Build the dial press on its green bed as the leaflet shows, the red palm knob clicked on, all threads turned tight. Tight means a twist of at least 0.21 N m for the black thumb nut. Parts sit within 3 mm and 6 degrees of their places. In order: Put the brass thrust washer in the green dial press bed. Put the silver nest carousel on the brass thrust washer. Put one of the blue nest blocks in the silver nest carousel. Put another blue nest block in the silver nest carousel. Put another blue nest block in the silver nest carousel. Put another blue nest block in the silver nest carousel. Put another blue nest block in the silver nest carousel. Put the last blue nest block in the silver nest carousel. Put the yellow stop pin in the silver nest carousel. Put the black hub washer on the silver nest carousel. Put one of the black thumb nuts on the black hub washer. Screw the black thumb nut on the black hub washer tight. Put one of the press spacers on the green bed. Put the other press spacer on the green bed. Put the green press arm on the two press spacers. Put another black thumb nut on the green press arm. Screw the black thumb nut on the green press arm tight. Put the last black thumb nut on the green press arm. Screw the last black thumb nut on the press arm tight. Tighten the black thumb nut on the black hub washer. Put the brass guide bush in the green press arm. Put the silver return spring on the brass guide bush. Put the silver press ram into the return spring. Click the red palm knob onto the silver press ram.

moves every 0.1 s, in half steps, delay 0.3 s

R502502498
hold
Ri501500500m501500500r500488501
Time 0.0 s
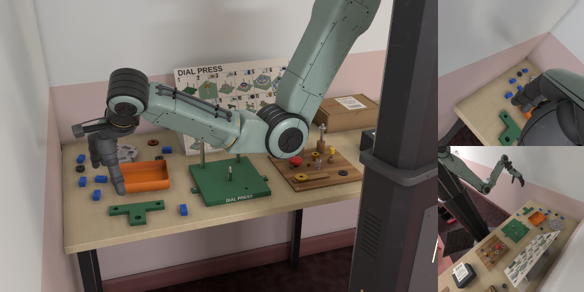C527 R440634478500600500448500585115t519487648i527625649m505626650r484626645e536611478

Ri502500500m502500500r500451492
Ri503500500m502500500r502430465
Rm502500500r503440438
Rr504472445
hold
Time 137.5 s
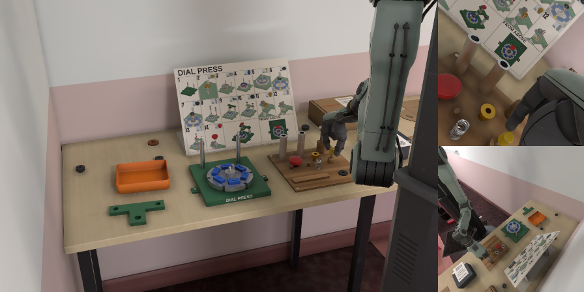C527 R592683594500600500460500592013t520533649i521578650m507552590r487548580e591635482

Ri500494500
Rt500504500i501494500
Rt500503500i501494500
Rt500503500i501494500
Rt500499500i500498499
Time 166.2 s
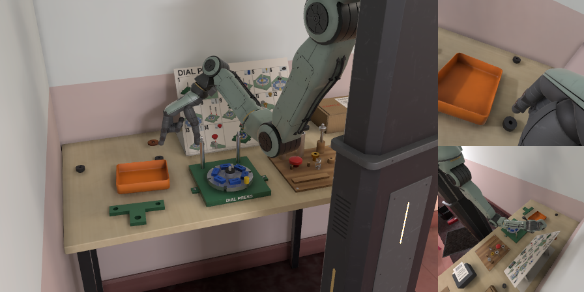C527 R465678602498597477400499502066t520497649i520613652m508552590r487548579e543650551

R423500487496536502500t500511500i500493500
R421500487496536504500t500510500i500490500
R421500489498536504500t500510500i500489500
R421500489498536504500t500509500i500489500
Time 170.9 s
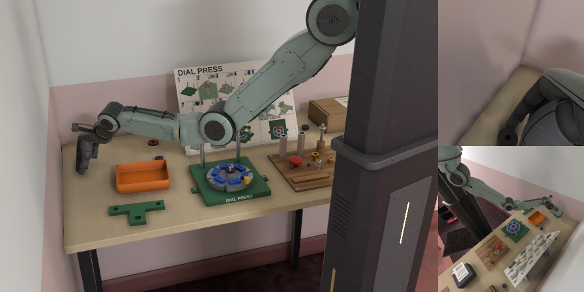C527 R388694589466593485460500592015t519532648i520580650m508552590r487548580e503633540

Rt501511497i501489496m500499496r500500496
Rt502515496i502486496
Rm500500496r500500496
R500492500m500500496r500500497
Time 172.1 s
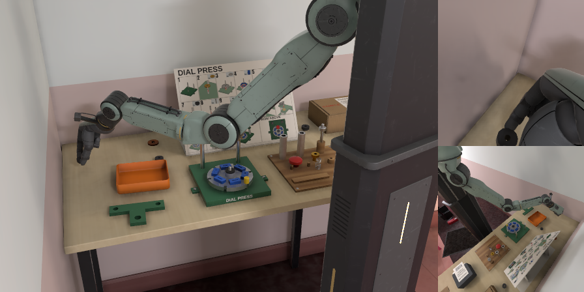C527 R391684590467593484456500590011t520534648i521576650m508552579r487549571e506636540

R510502501m500502499r500502499
hold
hold
R500496500
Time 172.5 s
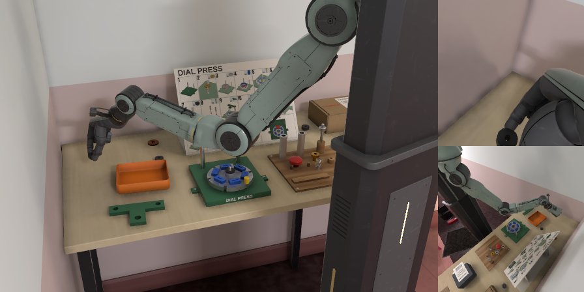C527 R399682591468593482451500587011t520534648i521576650m508553577r487550568e514642540

R500482500e498482502
R500464500e498464502
R500454500e498456502
R502456500e500458502
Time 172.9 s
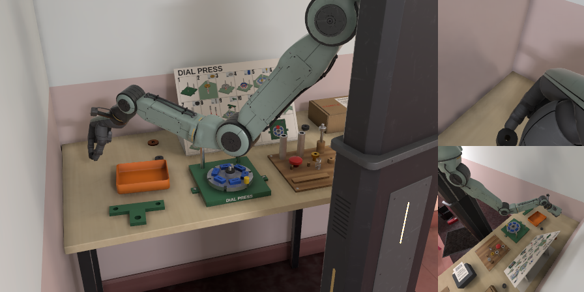C527 R400682591468593482450500587012t520534648i521576650m508554576r487552568e514642540

R500462500e500458502
R500476500e500468500
hold
hold
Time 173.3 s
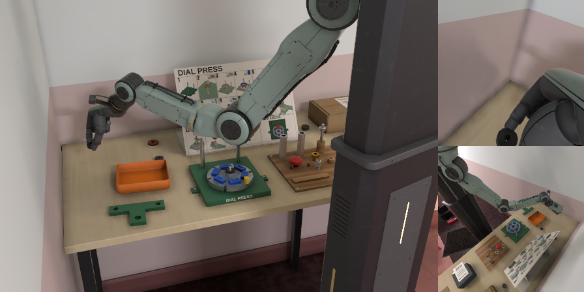C527 R400672591468593482450500587012t520534648i521576650m508554576r487552568e514633540

hold
hold
hold
B495500500
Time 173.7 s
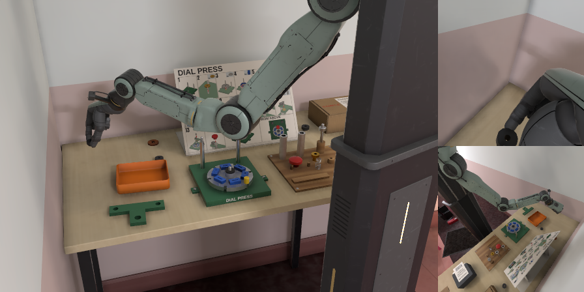C527 R400670591468593482450500587012t520534648i521576650m508554576r487552568e514629540

B483500500
R502498498 B470500500
B460500500
B453500501
B449500503
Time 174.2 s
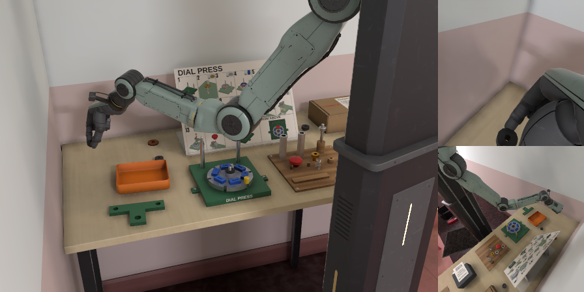C527 R401671589468593481450500587012t520534648i521576650m508554576r487552568e515629537

B450500500
B456500500
B465500499
B477500499
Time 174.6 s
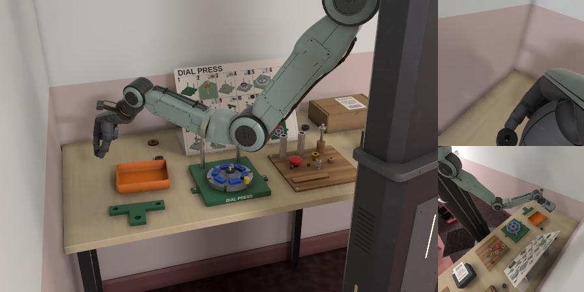C527 R410672574469593481450501587012t520534648i521576650m508554576r487552568e528631519

B491500499
hold
hold
hold
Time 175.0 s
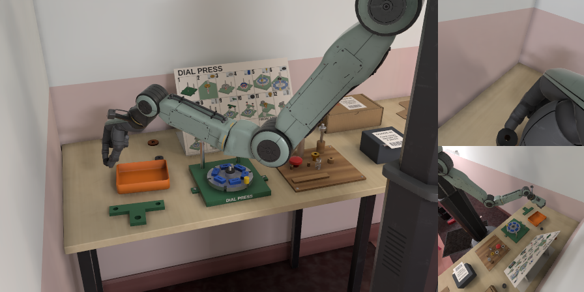C527 R420670557468593482450499587012t520534648i521576650m508554576r487552568e537631504

hold
hold
R518498500500496500500
R536496501500492500500
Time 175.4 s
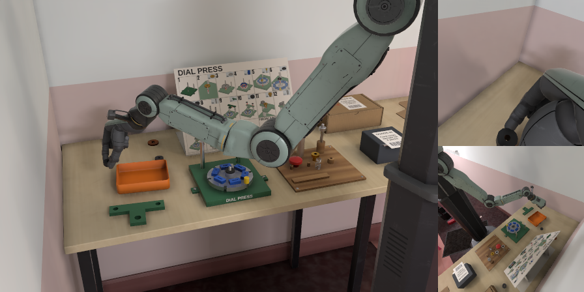C527 R420670557468593482450500587012t520534648i521576650m508554576r487552568e537631504

R556496503500486500500
R576496507500480500500
R589498510500476500500
R599498511500474500500
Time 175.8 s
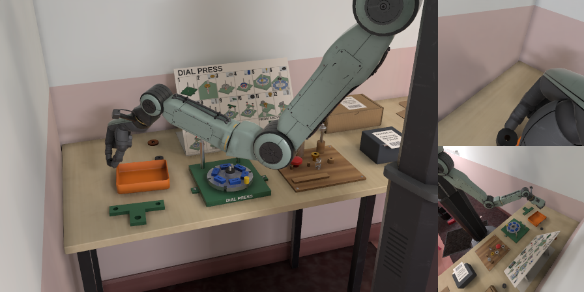C527 R424669558468593481448500585012t520534648i521576650m508554576r487552568e540633504

R606496509498472500500
R608496510498472498500
R606498509498472498500
R603500511498472498500
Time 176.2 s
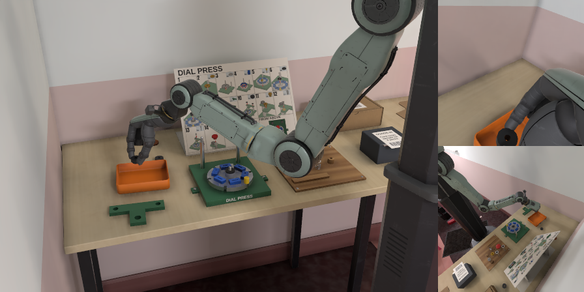C527 R443668559472593476434499575012t520534648i521576650m508554576r487552568e554639503

R605500511500472498500
R605500511500472500500t503513497
R606502509498472498500
R603502511498472498500
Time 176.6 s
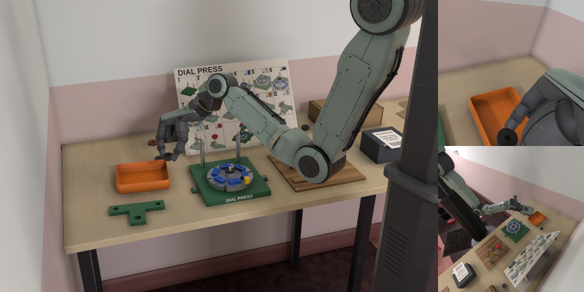C527 R466667561478593471420500560012t520534648i521576650m508554576r487552568e566643502

R597506511498472498500
R588506508498476498500
R572508506498480498500
R558510505500484498500
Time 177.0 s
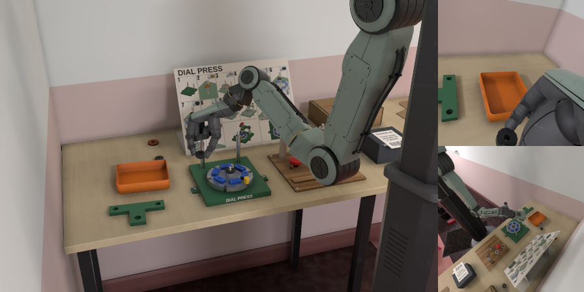C527 R490667563484593467409499541012t521534648i521576650m508554576r487552568e574644502

R540512504500488498500
R522512502498492498500
R510508501
hold
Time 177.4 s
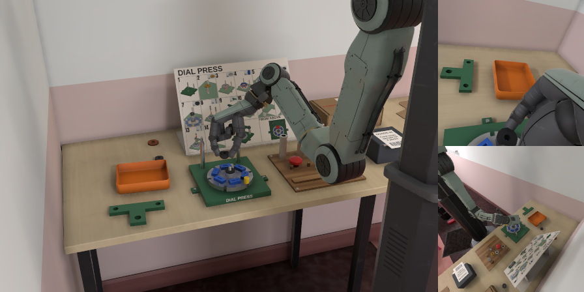C527 R506669565490593465404499527012t521534648i521576650m508554576r487552568e577644503

R502502498
hold
hold
hold
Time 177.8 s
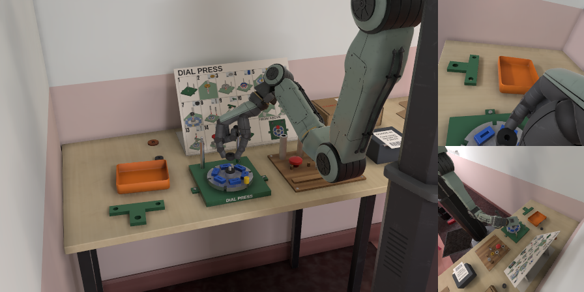C527 R509670565492593464403501524012t521534648i521576650m508554576r487552568e577644504

hold
R502502496
hold
R502500496
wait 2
R500516498502500500500
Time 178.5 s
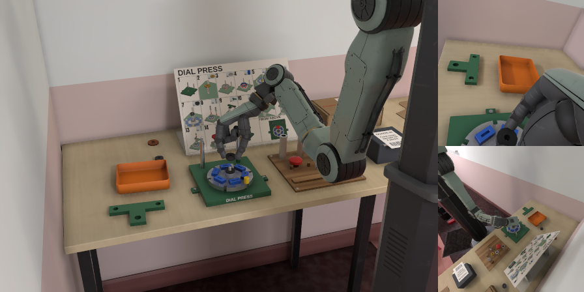C527 R509670565492593464403501524012t521534648i521576650m508554576r487552568e578644503

R498528500
R498528500502500502500
R500522498
R502516498502500500500
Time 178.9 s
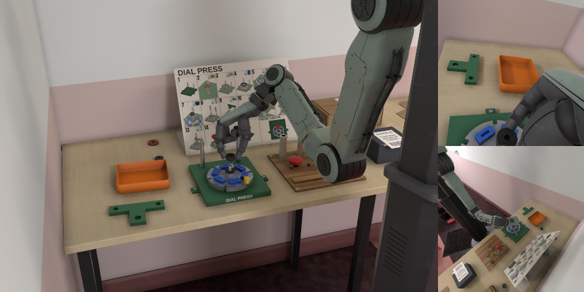C527 R509672565492593464403501524012t521534648i521576650m508554576r487552568e578644503

R502510496
R500508496
R500508498t501513497
R502508498
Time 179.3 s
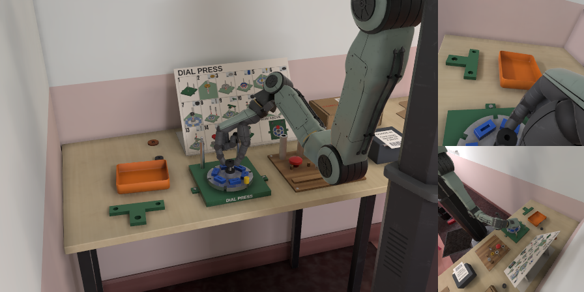C527 R509677565491593465403500523012t521534648i521576650m508554576r487552568e578645502

R502508498
hold
hold
Rt501510498i501490497
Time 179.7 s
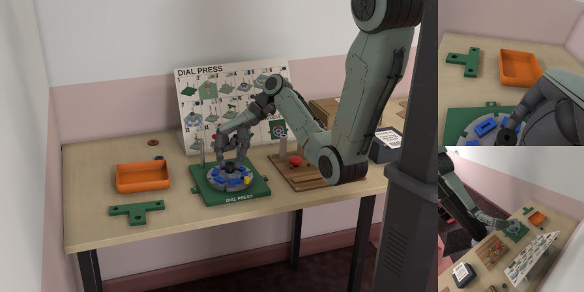C527 R509678565491593465403500523012t520534648i521576650m508554576r487552568e578645501

Rt500503499i500496499
Rt500499500i500501500
R502502498
Rt500499500i500501500
hold
Rt500497500i500503500
Rt500493500i499508500m500499504r500499503
Ri499508500m500500507r500499506
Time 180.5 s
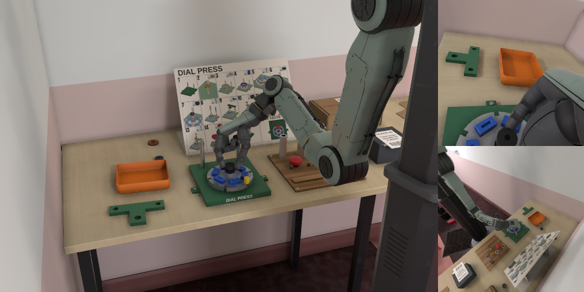C527 R509679565491593465403500523015t520532648i521578650m508554576r487552568e578645501

Rm500500507r500499506
Rm500500507r500499506
Rm499499506r500498505
R500500498502500500500r500498505
R501500494514500497500
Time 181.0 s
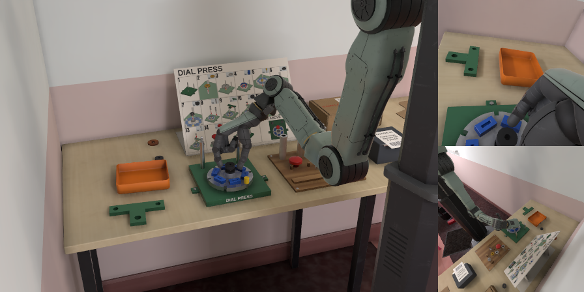C527 R509679565491593465403500523025t520526648i520586650m508554582r487551573e578645501

R501500492525500494500m500500502
R501498490531500493500
R499498490531500493500
R501500490531500493500
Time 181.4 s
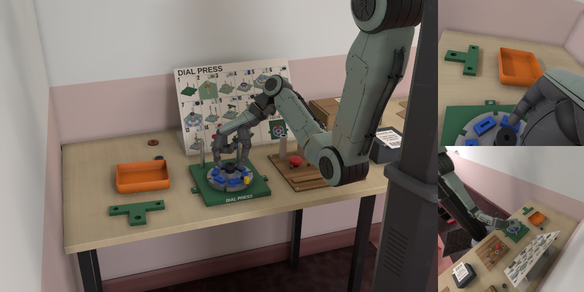C527 R509679565492594467403500523025t520525648i520587650m508553588r487548579e579645499

R501502492529500494500
R501502494518500498500
hold
hold
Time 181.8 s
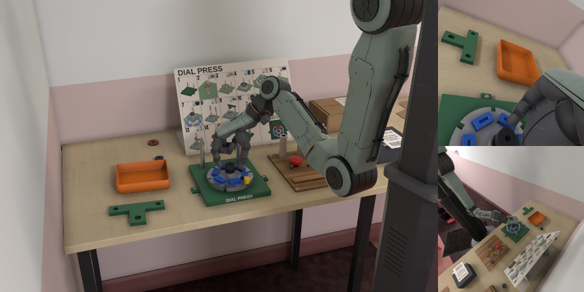C527 R509678565498600492403500523025t520525648i520587650m508552589r487548579e581646491

hold
R514500495
R527500494
R528502506498498500500
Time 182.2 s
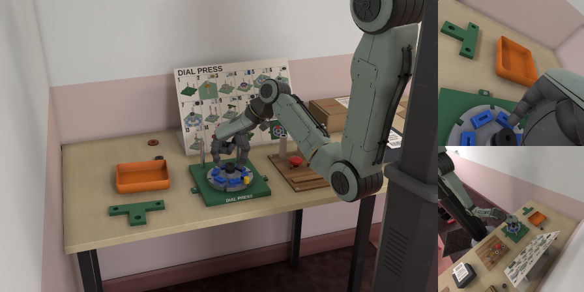C527 R508678565500600501403500523025t520525648i520587650m508552589r487548579e583647487

R524502520498496500500
R526502520500496498500i500495499
R531502511500496498500i500493499
R531502495500494500500i500493499
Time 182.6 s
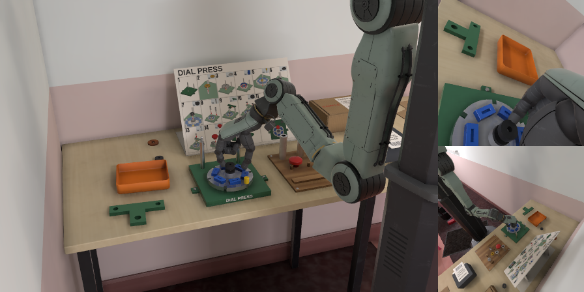C527 R512678565499600500403499523027t520525648i520591650m508553590r487548579e584647487

R526502482500494500500i500493500
R517502471i501493500
R508502461500494500500i501493499
R494504455498492500500
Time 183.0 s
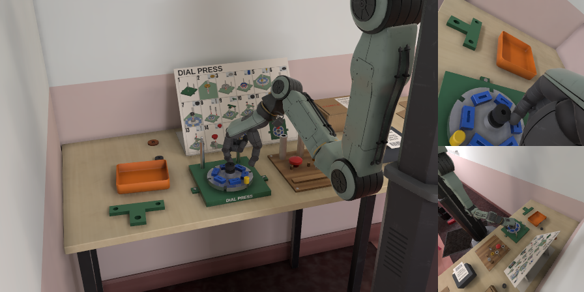C527 R518678568500600500402500519027t520525648i519590650m508553590r487548579e584647488

R483504462498492498500i500502500
R476504478500494500500i499505501
R473504492500494500500i499506501
R473502506500494500500i498507501
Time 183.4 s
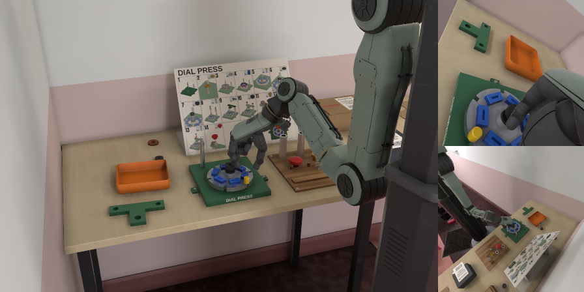C527 R520678562499600500401499516021t520525648i520579649m508553589r487548579e586647483

R476500518500496500500i498509501
R483500529500496500500i498509501
R494500540502496502500i497509501
R508502541500496502500
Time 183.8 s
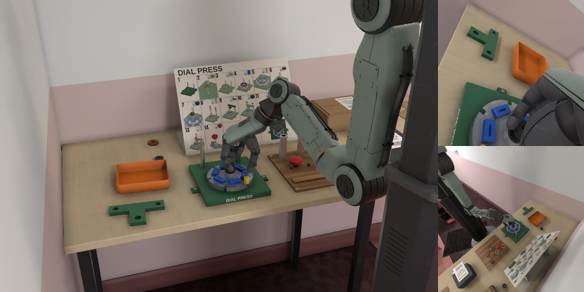C527 R514679559500600500401500511022t520525648i521581649m508553590r487548579e585647484

R517502534500498500500
R524500520502498500500i500497500
R530500507502496500500i500496500
R529502493500494500500i501495500
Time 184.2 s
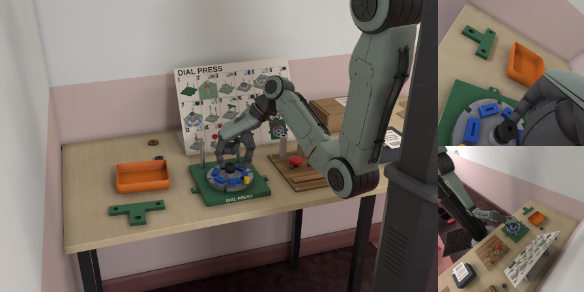C527 R512679566500600499400500507028t520525648i519593650m508553590r487548579e582646491

R526502482i501494499
R519504470498494498500i501492499
R510504457498492498500i501490499
R497504447498490500500i501492499
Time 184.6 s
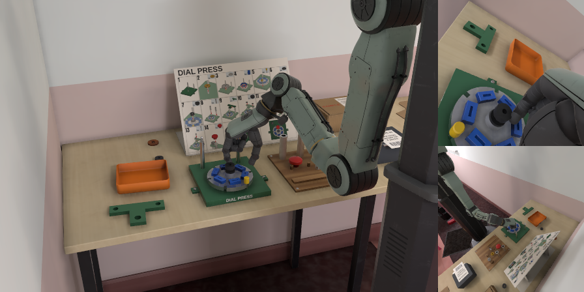C527 R518678569499600500400499505028t520525648i518593651m508553590r487548579e582646492

R484504456500492500500i500501500
R474504476500492500500i500504501
R472504496i499505501
R475502510500496500500i499505501
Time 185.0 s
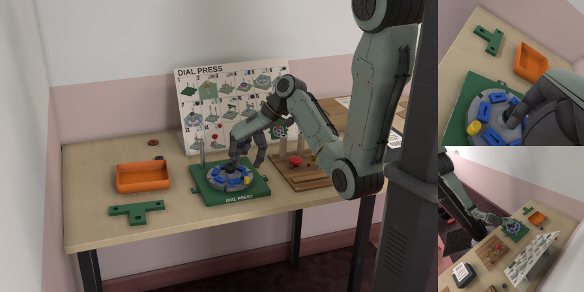C527 R520678563499600500400499502022t520525648i520580649m508553590r487548579e584647487

R478500518500494500500i498507501
R483500531i498508501
R490502543502498500500i497508500
R504502543500496500500
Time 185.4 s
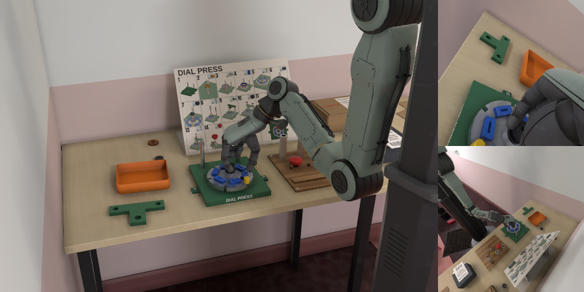C527 R515679560500600500400500497022t520525648i521581649m508553590r487548579e583647488

R517500534i498498499
R526498518500496500500i499497500
R528500504502496500500i499496500
R527502492502496500500
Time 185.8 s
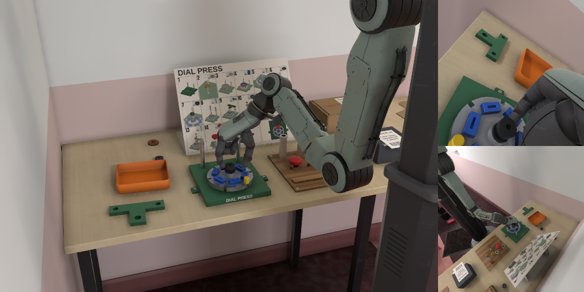C527 R512679567500600500400500493027t520525648i519592650m508553590r487548579e579646496

R526502480500494500500i500494500
R521504468498494500500i500492499
R514504455498492500500i501490499
R501504446498490498500i500493499
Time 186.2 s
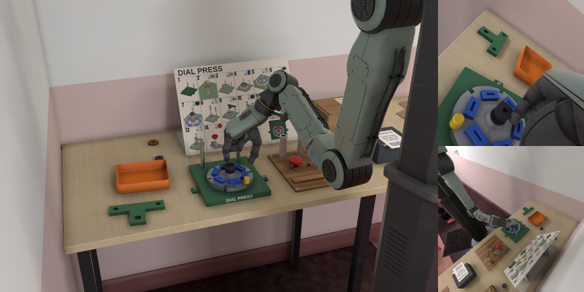C527 R518679570500600501400500490028t520525648i518593650m508553590r487548579e580646497

R484504456500492498500i499502500
R474506476498492498500i499504501
R472504496500494500500i499504501
R475500512500494502500i499506501
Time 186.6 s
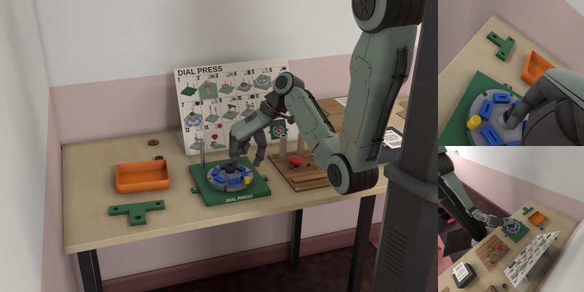C527 R520678564499600500401499487022t520525648i520580649m508553589r487548579e582646492

R476502520i499507501
R481502532502496500500i498507500
R490502541502496500500i497504500
R505500539500498500500
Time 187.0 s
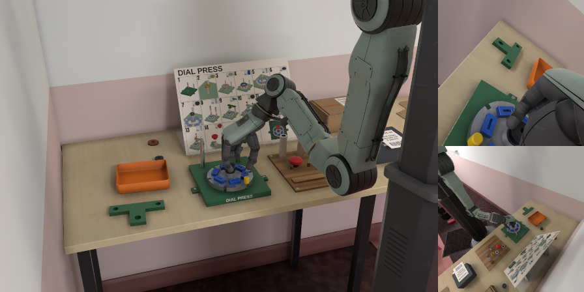C527 R515679561500600499402500481023t520525648i521582650m508553590r487548579e581646494

R517500532500498500500i499497500
R524500518500496500500i500496500
R528500504500496500500i500495499
R529500491502496500500i500495499
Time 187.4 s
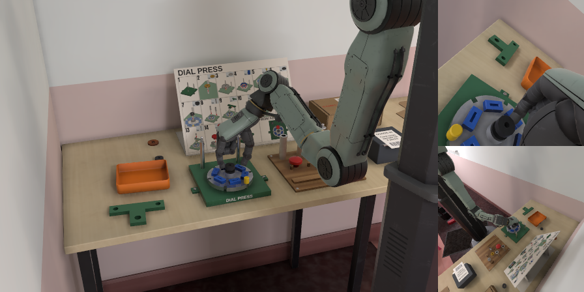C527 R512679569500600500402500478027t520525648i519591650m508553590r487548579e577645501

R526502478502494500500i500493499
R521504466498494500500
R514504453498492498500i500495500
R498504456500492498500
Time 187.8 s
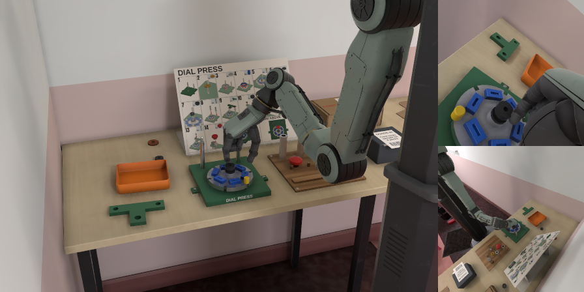C527 R517679572500600500403500476027t520525648i519591650m508553590r487548579e578644502

R485504467500492500500i499504501
R476504482500494500500i499506501
R470504493500494500500i498508501
R469502507500494500500i498510501
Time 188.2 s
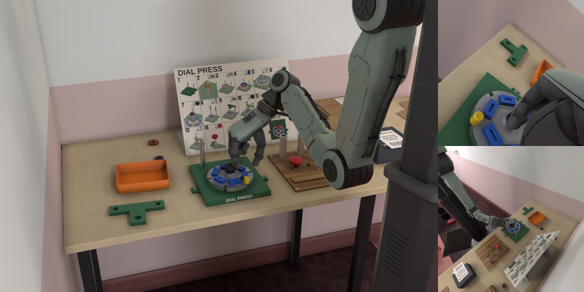C527 R520679564500600500404500472022t520525648i520580649m508553590r487548579e580646497

R472502520500496500500i497510501
R477502534502498500500i497510500
R488502541500498500500
R503502536500496500500i499499500
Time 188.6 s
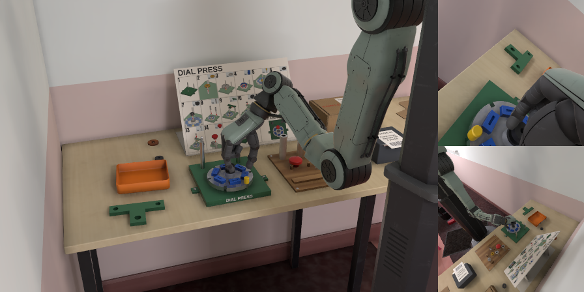C527 R515679562500600499406500467023t520525648i521582650m508553590r487548579e579645499

R514500525502496500500i500496500
R523500514502496500500i501495500
R528500502500496500500i501494500
R529502491500496500500i501494500
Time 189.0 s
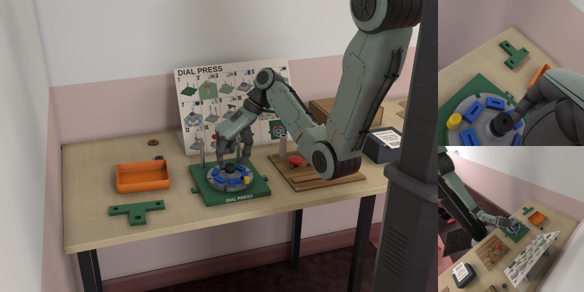C527 R512680570500600499407500464028t520525648i519592650m508553590r487548579e575643506

R528502480500494500500i501492499
R522504478i501490499
R512504479i501494499
R501502488i500499500
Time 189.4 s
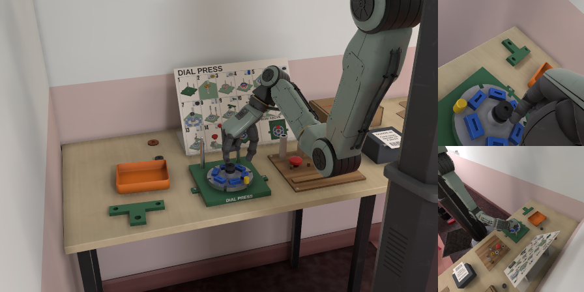C527 R517679573500600501407500462028t520525648i518593651m508553590r487548579e576643507

Ri500502500
Ri499504501
Ri499506501
R501504486i499508501
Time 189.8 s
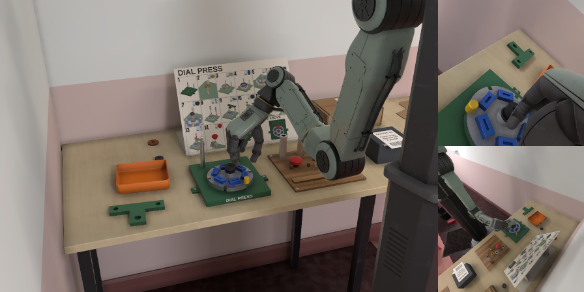C527 R520679570500600500408500461022t520525648i520580649m508553589r487548579e577644506

R502504472i499508501
R499504464i499510501
R489504463i499511502
R478504474i498512502
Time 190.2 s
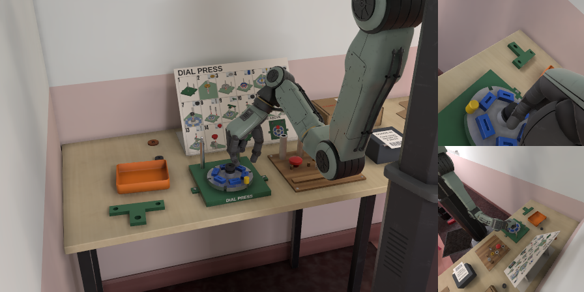C527 R520679570500600500408500460022t520525648i520580649m508553590r487548579e577644505

R471504485i498512501
R468502501
R471500515i498506500
R478500524i498502500
